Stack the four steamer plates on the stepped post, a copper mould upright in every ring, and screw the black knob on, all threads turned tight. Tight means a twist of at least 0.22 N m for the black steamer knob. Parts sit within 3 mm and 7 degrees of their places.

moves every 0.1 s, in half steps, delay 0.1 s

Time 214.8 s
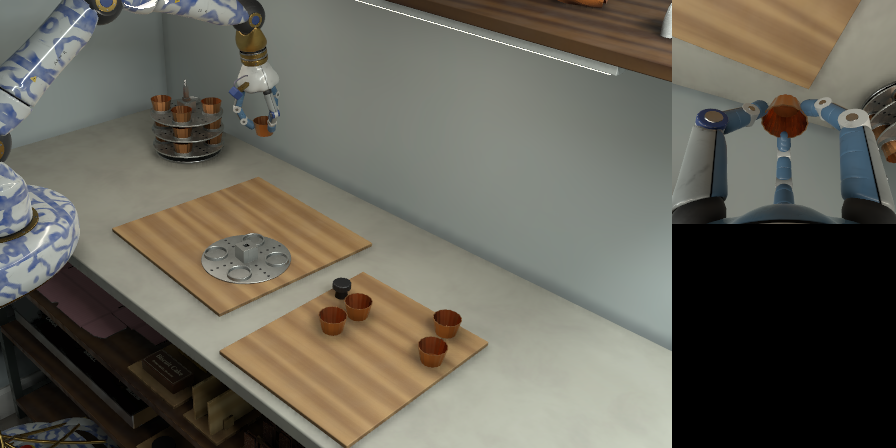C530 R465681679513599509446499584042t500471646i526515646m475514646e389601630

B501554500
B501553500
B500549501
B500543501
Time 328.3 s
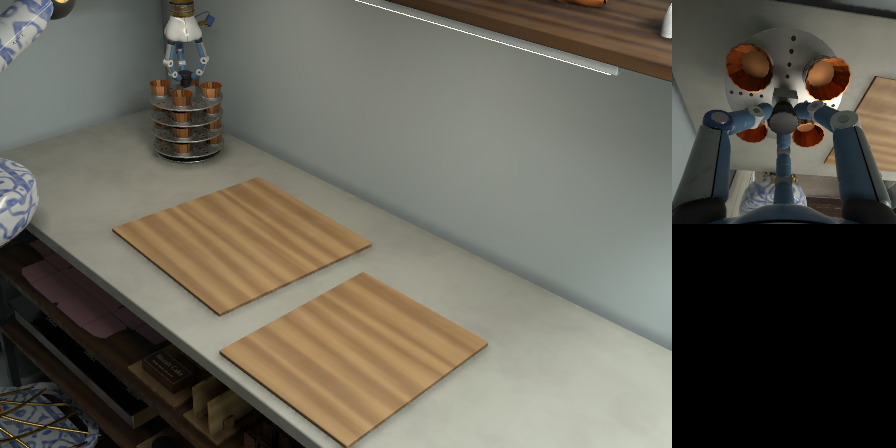C530 R411675735499600501537501407029t500477645i519510646m480511645e354614677

R500498500500592500500
R500498500498548499500
hold
hold
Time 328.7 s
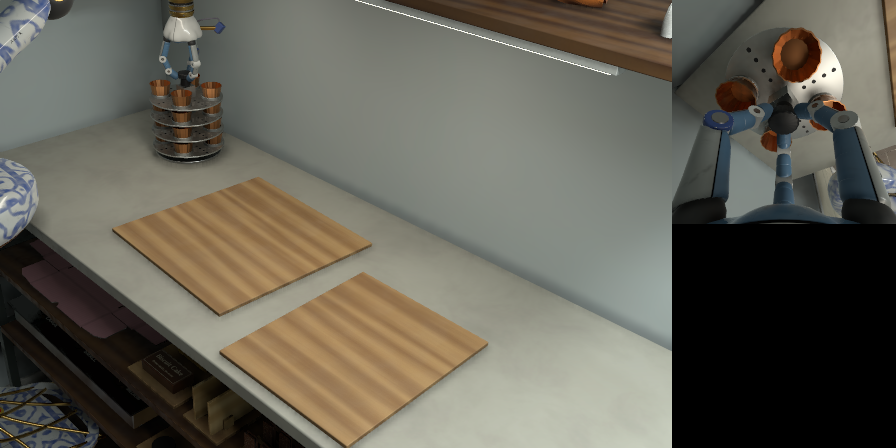C530 R411675735500600501465501406029t500477645i519511646m480511646e353615678

hold
R500498500500496500500t500508497i488494495m511494495
R500498500500494500500t500501500i500499500m501500500
R500498500500486500500t500499500i501500500m499500500
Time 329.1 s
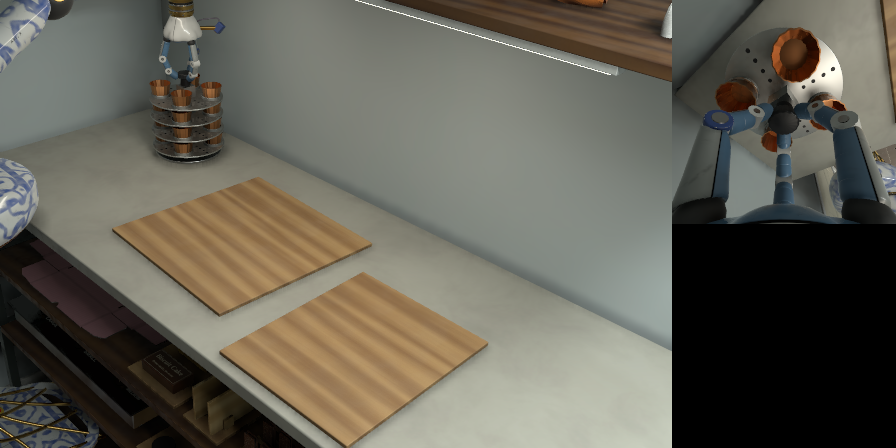C530 R411675735500600501466501406029t500477645i519511646m480511646e353615678

R500500500500474500500t500498500i501500500m499501500
R500500500500450500500t500498499i501500499
R500500500500428500500t500498500i502501500m499502500
R500500500500406500500t500495500i506503500m496503500
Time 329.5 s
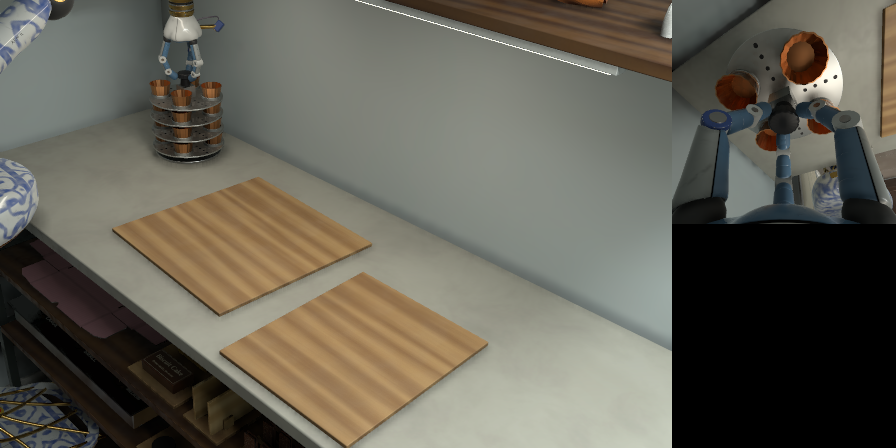C530 R411675735500600501485501401034t500475646i521512646m477512646e353615678

R500500500500392500500t500495501i506503500m496503500
R501498498500386500500i504502500
R501500498500386500500
R500500500500384500500
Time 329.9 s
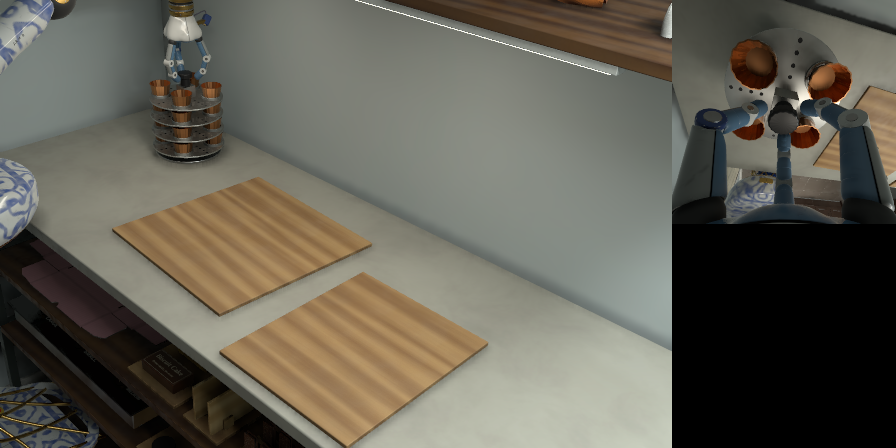C530 R411674735500600501555501417045t500470646i526515646m474515646e355614676

R498500499500386500500t500499500
R498500499499386502500
R500498500499386502500
R500500500502386501500
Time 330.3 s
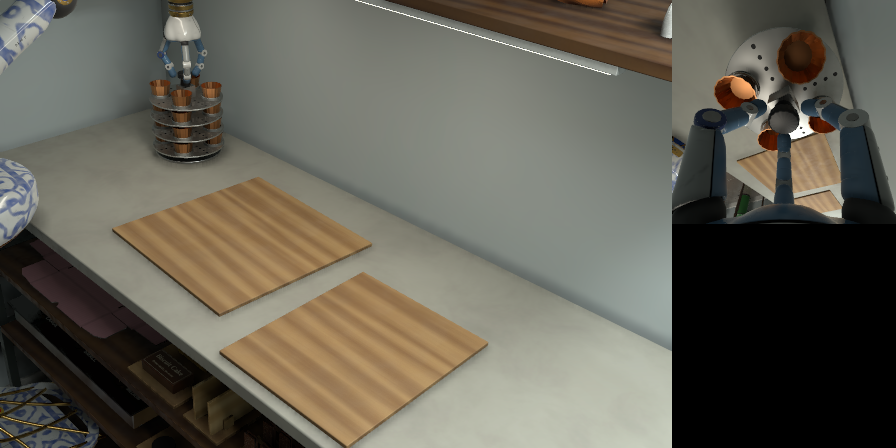C530 R411675735500600500599500485046t500469646i527515646m473516646e356613675

R500500500502384501500
R498498499500384500500
R500500500500386500500
R500500500500386500500
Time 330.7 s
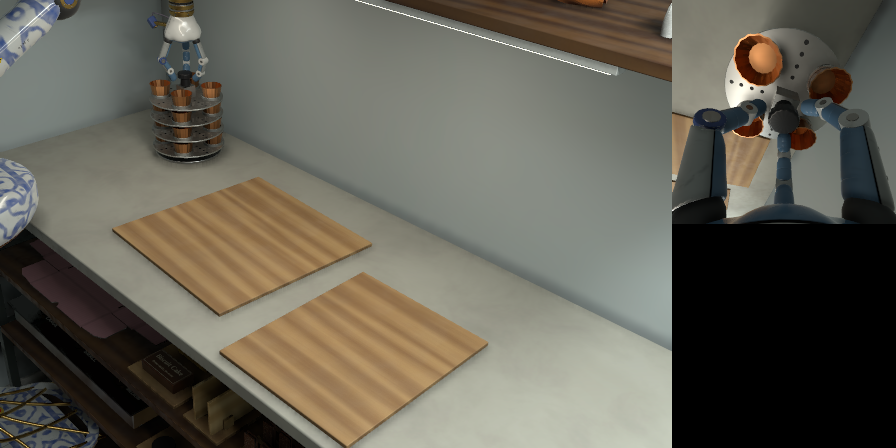C530 R411674735500600501578500563046t500469646i527515646m473516646e358613673

R500500500500384500500
R500500500500384500500
R500500500500384500500
R500498500500386500500
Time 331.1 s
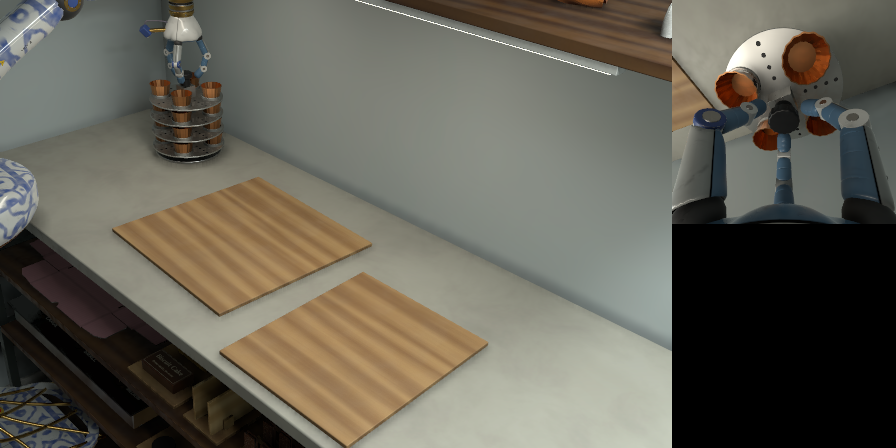C530 R411675735500600501505499600046t500469646i527515646m473516646e360613671

R498498499500386500500
R498500499500384500500
R501500498500384500500
R501500498500386500500
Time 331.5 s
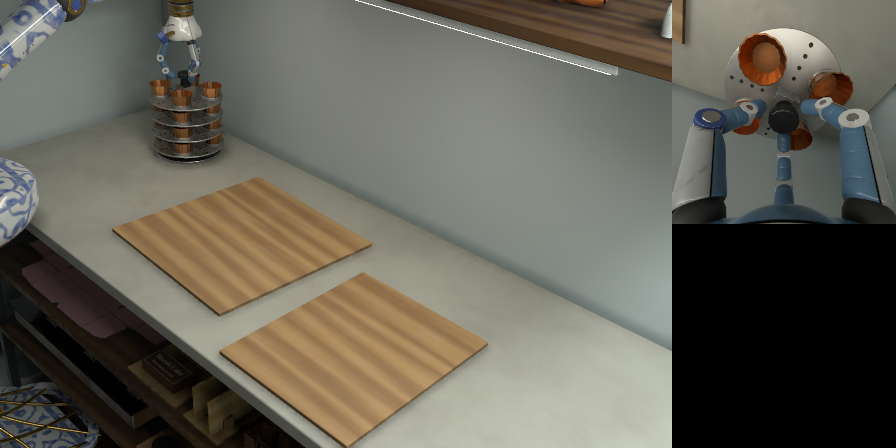C530 R411675735500600501430499572046t500469646i527515646m473516646e362613670

R500500500501384498500
R500500500501386498500
R500498500500392500500
R500500500500432500500
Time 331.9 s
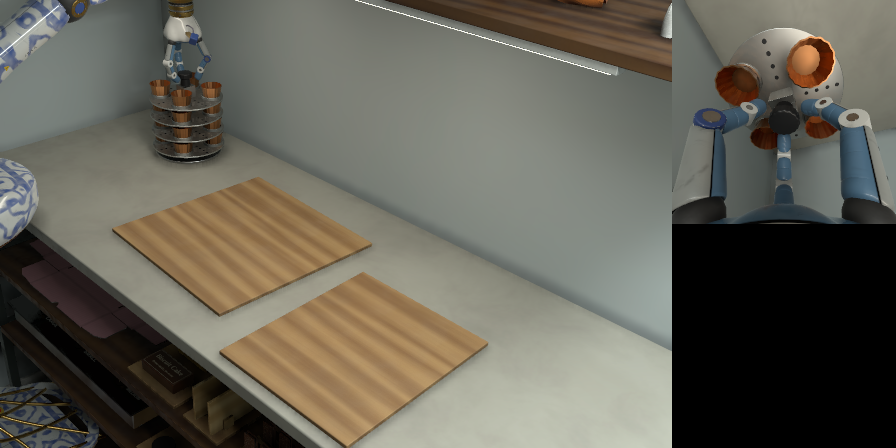C530 R411675735500600501400500507046t500469646i527515646m473516646e364613668

R500500500500474500500
hold
hold
Rt500502500i499499500m502499500
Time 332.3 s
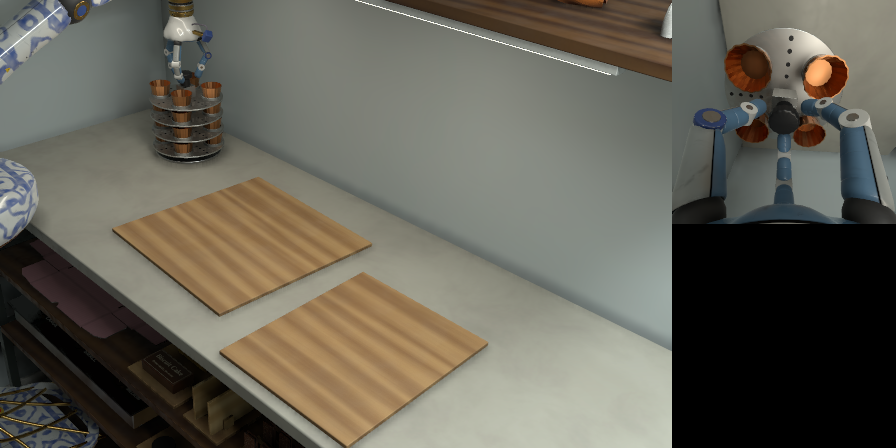C530 R411675735500600501406500466046t500469646i527515646m473516646e365614668

Rt500504500i497498500m504498500
Rt500504500
Rt500504500i497498500m504498500
Rt500504500i497498500m504498500
Rt500504500i497498500m503498500
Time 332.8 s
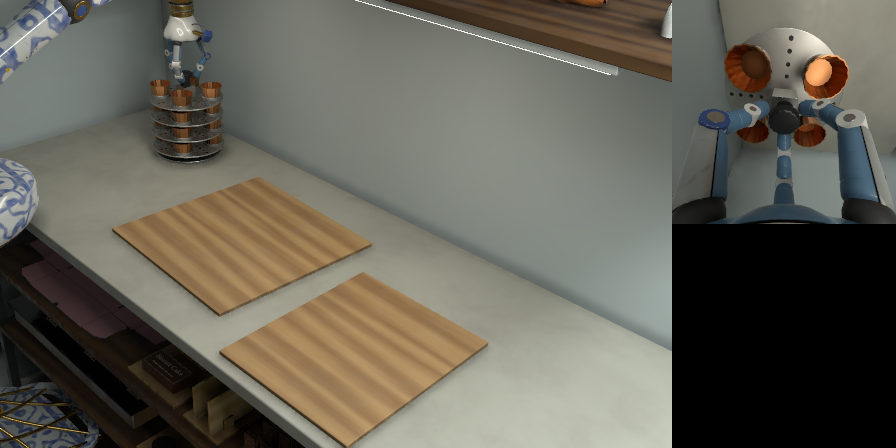C530 R411675735500600501406500467038t500473646i524513646m477514646e365614668

Rt500499500i500501500m500499500
Rt500506498i492496497m509495496
Rt500512495i485492493m516491492
Rt500510496i488493495m513492494
R500498500500508500500t500510495i486492493m515491492
R500498500500546500500t500512495i484491492m517490491
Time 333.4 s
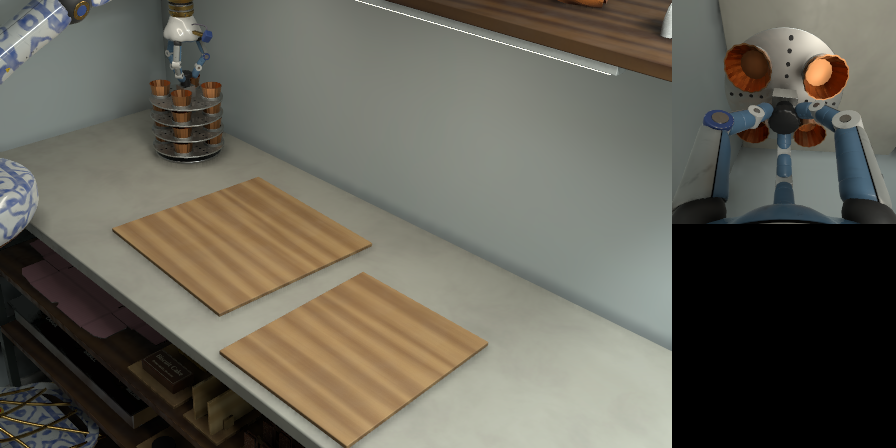C530 R411675735500600501406500467030t500477646i520511645m480512646e364614668

R500498500500588500500t500513494i483491491m518489490
R500498500500610500500t500514494i481490490m519488489
R501498498500616500500t500516492i478489488m521486487e485494511
R500498500500616500500t500518491i476488486m524485485
